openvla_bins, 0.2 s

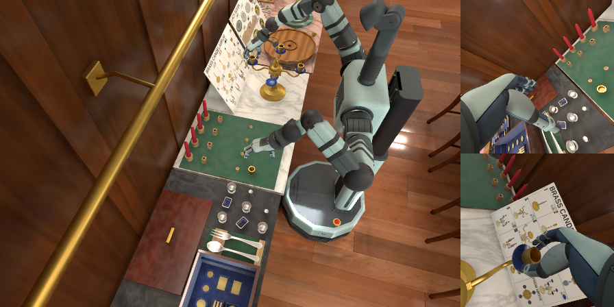R 118 -506 1690, 2 55 84, -98 19 -10, 42, tips 12 12 104, 20 67 106, 5 67 105, -9 34 55. L 111 4 1188, 2 56 83, 98 14 -12, 81, tips 13 10 103, 18 -89 104, 3 -89 105, -11 -90 102. Base. Camera 1344, -2 -56 -83

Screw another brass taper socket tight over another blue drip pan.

127 129 128 126 82 61 133 128 128 128 128 128 128 128 128 128 128 128 128 128 128 128 128 128 128 255 128 128 128 128 128 128 128 128 128 128 128 128 128 128 128
